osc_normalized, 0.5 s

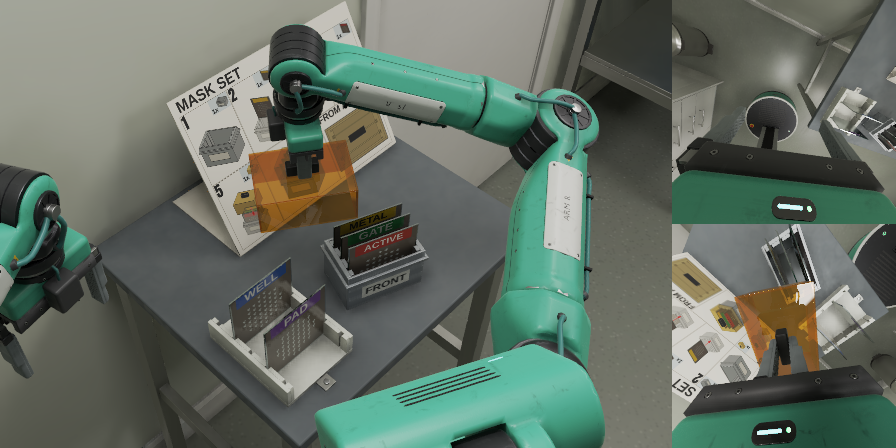R 517 -466 1124, 5 -11 -99, -67 73 -11, 16. L 561 -37 1188, 0 0 -100, 0 -100 0, 110. Base. Camera 26 244 1954, 35 -57 -74, -85 -53 1

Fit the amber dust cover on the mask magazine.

[-0.580, -0.281, -0.054, -0.049, 0.003, 0.385, 1.00, -0.002, -0.001, 0.001, 0.000, 0.000, 0.000, -1.00, 0.000, 0.000, 0.000]
